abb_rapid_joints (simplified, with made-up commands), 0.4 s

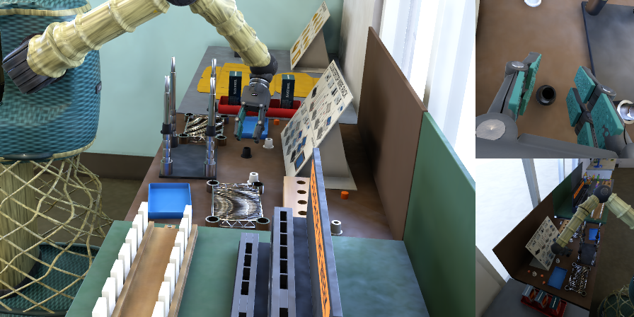R joints 125 13 42 101 -66 -91 -13, 688 -142 74, -15 -64 -75, -97 23 0, 45. Torso joints 514. Base. Camera 746 -2013 753, -4 93 -38, 100 6 5
MoveAbsJ [124.7,13.5,41.9,101.3,-66.4,-91.4,-12.6], v10, fine, tool0;
g_MoveTo 44.7;
Set_torso [514.3];
Set_base [0.0,0.0,0.0];

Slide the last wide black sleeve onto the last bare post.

MoveAbsJ [122.4,12.7,41.0,101.1,-67.5,-89.5,-11.3], v100, fine, tool0;
